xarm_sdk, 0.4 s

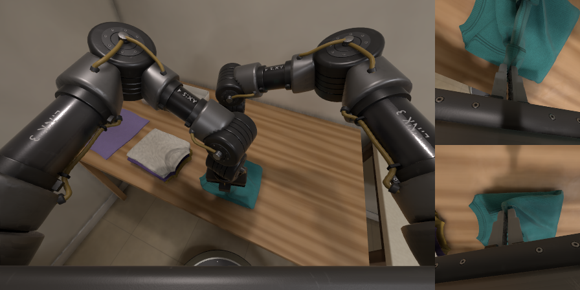R 532 -56 99, -1 -6 -100, -18 -98 7, 4. L 386 -31 103, 20 -5 -98, -17 -99 2, 5. Base. Head 0 52. Camera 125 -1 644, 61 0 -79, 0 -100 0
right.set_servo_cartesian([532.1, -56.2, 99.0, 176.3, -0.3, -10.6])
right.set_gripper_position(32)
left.set_servo_cartesian([386.2, -31.0, 102.6, 179.1, -12.0, -9.5])
left.set_gripper_position(39)
base.move(0.0, 0.0, 0.0)
head.move(0.0, 52.1)

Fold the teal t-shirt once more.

right.set_servo_cartesian([538.4, -46.6, 87.5, 173.5, 0.7, -14.9])
right.set_gripper_position(0)
left.set_servo_cartesian([394.1, -11.6, 95.0, 175.6, -11.3, -13.6])
left.set_gripper_position(0)
head.move(-0.1, 52.1)
